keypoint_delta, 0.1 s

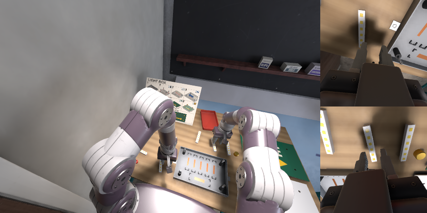R 367 733 428, 0 100 -1, 99 0 -11, 30. L 37 713 289, 1 100 0, 99 -1 -14, 30. Base. Camera 793, 0 70 72, 100 0 0

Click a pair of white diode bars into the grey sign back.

R494513507501500502501501503 L472521515499500505499500498 B500500500
